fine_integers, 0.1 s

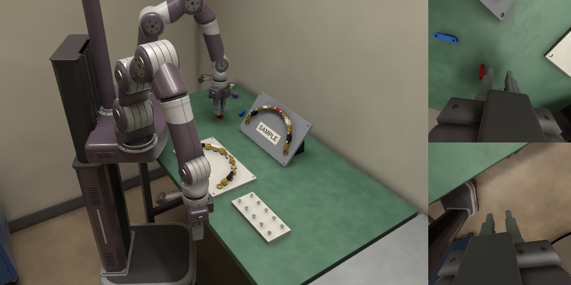R 249 -481 952, 0 0 -100, 22 -97 0, 26. L 349 221 922, 0 -2 -100, -61 -79 2, 26. Base. Camera 268 -1169 1753, 3 81 -59, 100 -4 1
24939,-48067,95197,-31196,-3549,36,2552,34926,22098,92233,29564,-10097,37,2635,0,0,0

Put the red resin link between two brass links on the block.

24942,-48001,95231,-31215,-3550,44,2552,35384,26435,91269,29587,-10539,-60,2635,-1,7,1
